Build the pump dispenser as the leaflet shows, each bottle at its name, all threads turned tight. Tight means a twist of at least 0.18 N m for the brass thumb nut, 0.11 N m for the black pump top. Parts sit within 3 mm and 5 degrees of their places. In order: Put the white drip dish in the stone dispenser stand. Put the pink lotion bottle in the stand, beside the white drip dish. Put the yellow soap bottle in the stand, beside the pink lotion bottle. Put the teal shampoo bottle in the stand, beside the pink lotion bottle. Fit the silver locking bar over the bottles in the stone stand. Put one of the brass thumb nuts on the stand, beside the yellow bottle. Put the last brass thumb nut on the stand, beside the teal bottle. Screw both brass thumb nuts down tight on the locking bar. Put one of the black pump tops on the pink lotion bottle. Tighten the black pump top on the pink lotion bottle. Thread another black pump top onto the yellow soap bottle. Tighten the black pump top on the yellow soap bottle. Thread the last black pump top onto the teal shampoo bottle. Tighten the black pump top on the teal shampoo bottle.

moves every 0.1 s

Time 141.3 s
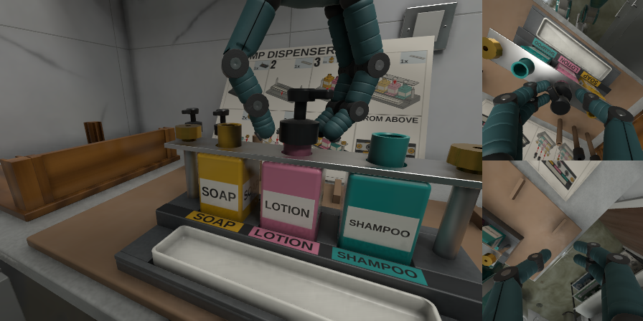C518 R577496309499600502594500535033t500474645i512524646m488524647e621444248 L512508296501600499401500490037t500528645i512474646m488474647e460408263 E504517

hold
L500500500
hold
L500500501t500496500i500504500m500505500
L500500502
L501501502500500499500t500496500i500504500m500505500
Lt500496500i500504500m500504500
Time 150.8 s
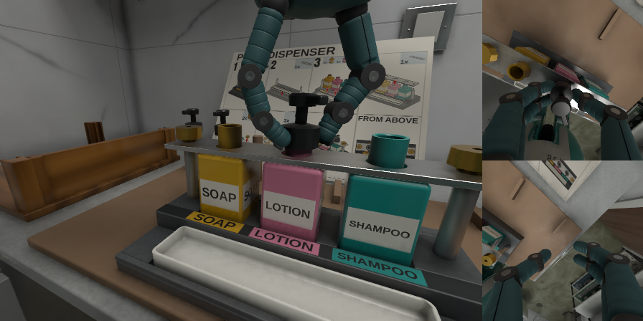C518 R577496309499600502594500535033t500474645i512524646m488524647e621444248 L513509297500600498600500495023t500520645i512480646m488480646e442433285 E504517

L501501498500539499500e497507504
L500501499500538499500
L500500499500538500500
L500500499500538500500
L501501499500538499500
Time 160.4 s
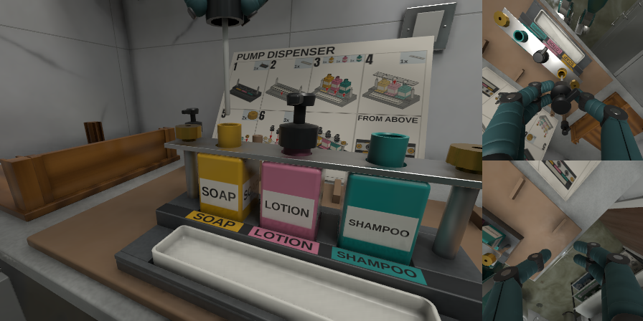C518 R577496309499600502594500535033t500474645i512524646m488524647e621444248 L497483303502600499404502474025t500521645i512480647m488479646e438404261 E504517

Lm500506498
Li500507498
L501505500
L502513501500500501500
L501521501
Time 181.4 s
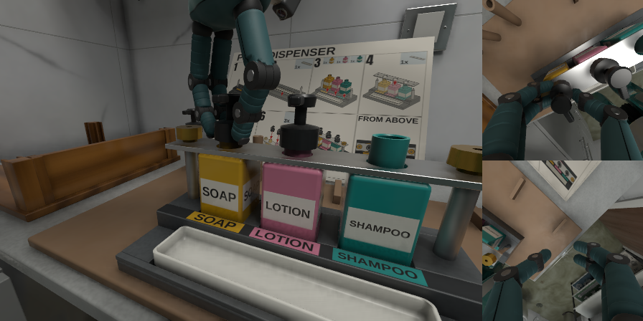C518 R577496309499600502594500535033t500474645i512524646m488524647e622444248 L497509303501600499553499415023t500520645i512479646m488482645e425441288 E504517

hold
Lt500486494i500513496m500509497
Lt500495498i500505499m500503499
Lt500501500i500499500m500499500
Lt500502500i500498500m500498500
Lt500503500i500497500m500497500
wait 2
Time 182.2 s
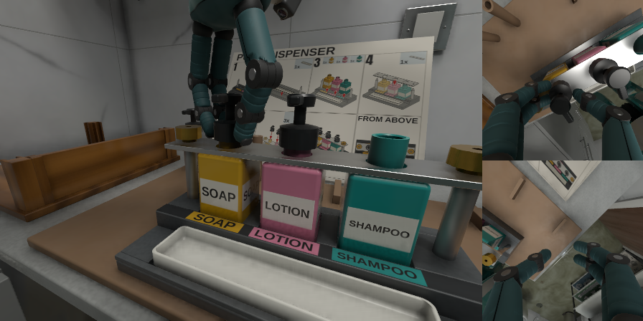C518 R577496309499600502594500535033t500474645i512524646m488524647e621444248 L498509303501600499553498415031t500524645i512475647m488477646e425442287 E504517

Li500501500m500499500
L501499500i500501500
L500491500
L500481500500499500500m500501500e500488495
L500472501500492500500
L499469503500483500500t500501500m500500501
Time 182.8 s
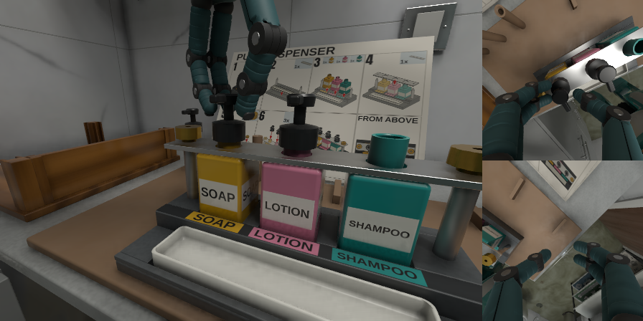C518 R577496309499600502594500535033t500474645i512524646m488524647e621444248 L498502303501600499557498418031t500524645i512476647m488477646e425437286 E504517

L496476509500471500500t500502500i500499500m500498500
L494485515499461500500m500498501
L492492519499456500500e501491496
L492495520500455501500e502491496
L491498520500455501500t500501501m500499500e503493497
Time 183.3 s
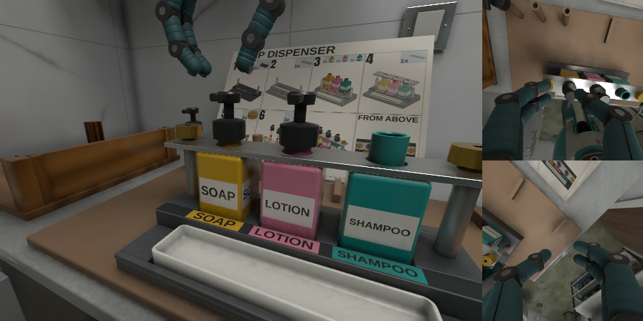C518 R577496309499600502594500535033t500474645i512524646m488524647e622444248 L495493311501600498597498474034t500526645i512475647m488475647e425431283 E504517

L492499520500456500500
L492501521500456500500
L492502521500455500500
L491502521500455501500
L491502521500456501500e506497499
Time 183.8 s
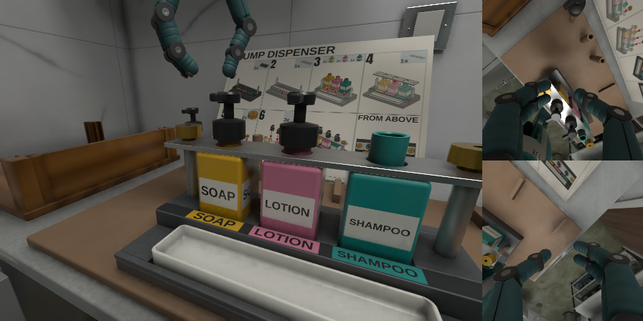C518 R577496309499600502594500535033t500474645i512524646m488524647e621444248 L490494323502600499584500555035t500527646i512475647m488474647e427430283 E504517

L492503520500456500500e508497500
L492503520500455500500e509498501
L492504520500455500500
L492503521500455500500
L492503520500456500500
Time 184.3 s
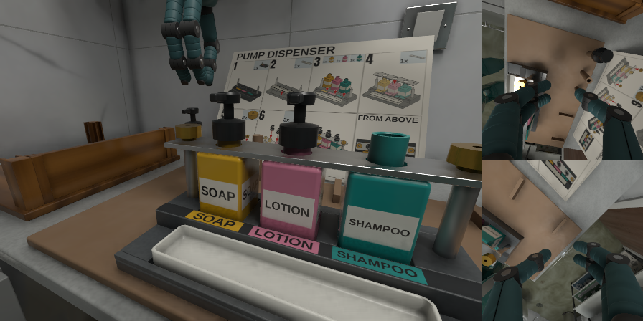C518 R577496309499600502594500535033t500474645i512524646m488524647e621444248 L486495334502600499514501599035t500527646i512475647m488474647e431430283 E504517

L492504520500456501500
L491505520500455501500
L492505520500455500500
L492504520500455500500
L492504520500456500500e515506504
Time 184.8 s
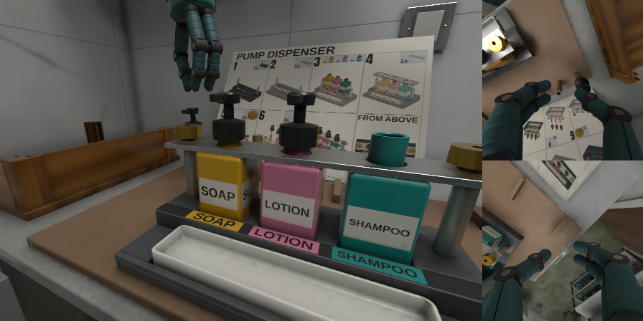C518 R577496309499600502594500535033t500474645i512524646m488524647e621444248 L481498345502600499436502577035t500527646i512475647m488474647e437433285 E504517

L492505520500456500500
L492505519500456500500
L493506517500462501500
L495503514500470501500
L497502507500482500500
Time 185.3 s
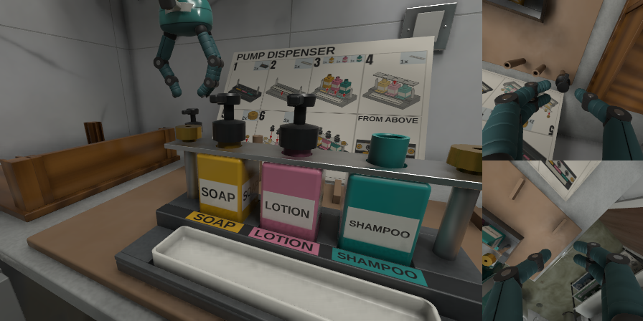C518 R577496309499600502594500535033t500474645i512524646m488524647e621444248 L477501355501600499401502514035t500527646i512475647m488474647e445439288 E504517

hold
L499500500
hold
L500502501t500503500i500497500m500497500
L501511501500501500500
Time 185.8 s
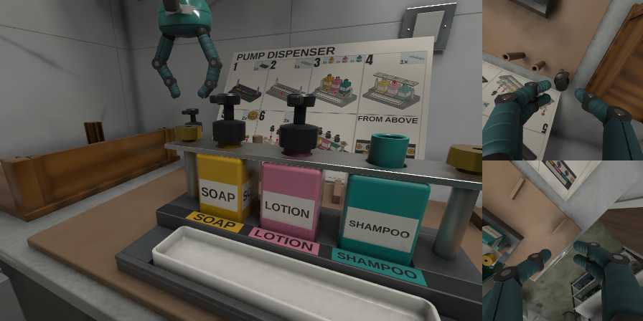C518 R577496309499600502594500535033t500474645i512524646m488524647e621444248 L477501355502600499400502508036t500527646i512474647m488474647e445440288 E504517

L501522502500502500500
L500527501500502500500
L500527501500502500500
L500523501
L500518500500501500500
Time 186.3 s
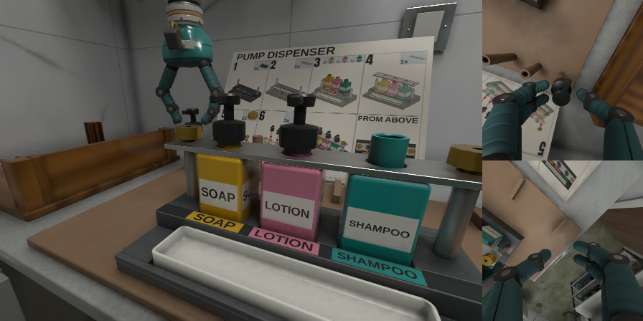C518 R577496309499600502594500535033t500474645i512524646m488524647e621444248 L477514356502600499401502511041t500530646i512472647m488472647e444445290 E504517

L500509500
hold
hold
L500500500t500495500i500504500m500504500
Lt500494500i500505500m500505500
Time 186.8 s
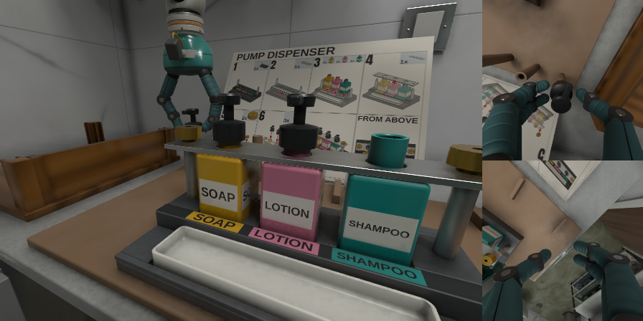C518 R577496309499600502594500535033t500474645i512524646m488524647e621444248 L477516356502600499401502511040t500529646i512472647m488472647e444446291 E504517

Lt500494500i500505500m500505500
Lt500494500i500505500m500505500
Lt500498500i500501500m500502500
Lt500494498i500504499m500504499
Lt500489496i500508498m500508498
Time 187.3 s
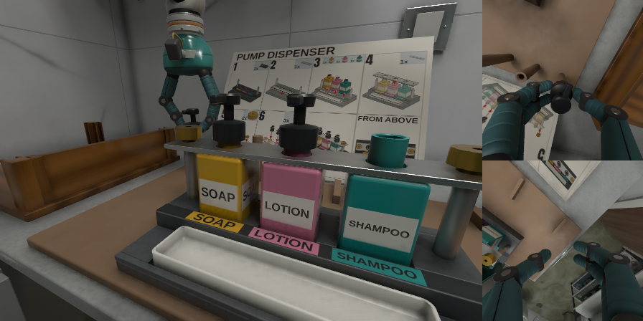C518 R577496309499600502594500535033t500474645i512524646m488524647e621444248 L477516356502600499401502511027t500522645i512478647m488478646e444446291 E504517

Lt500487495i500510497m500510497
L500499500t500489496
L500496500i500510497
L500492500
L500488500
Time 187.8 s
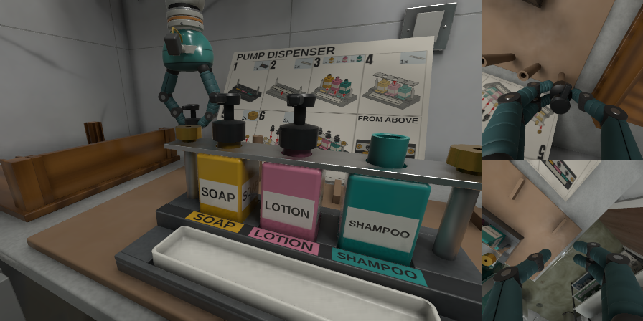C518 R577496309499600502594500535033t500474645i512524646m488524647e621444248 L477514356502600499401502511024t500520645i512478646m488479646e444445290 E504517

L500483500t500490497
L500474500m500508498
L501465499
L504459495
L509460488
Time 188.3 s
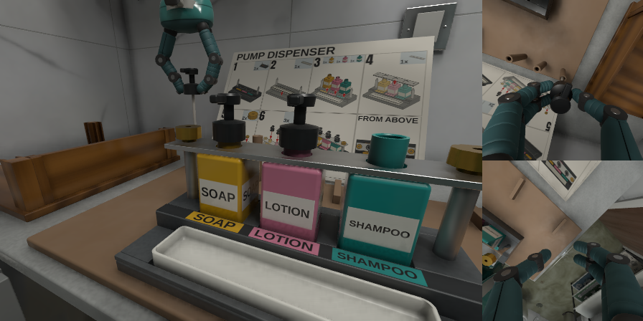C518 R577496309499600502594500535033t500474645i512524646m488524647e621444248 L478497354502600499401502512024t500521645i512479646m488479646e445439288 E504517

L519471475t500490497i500508498m500507498
L529484462e496464481
L533490457t500491497e499466480
L533490456
L534490457m500506498
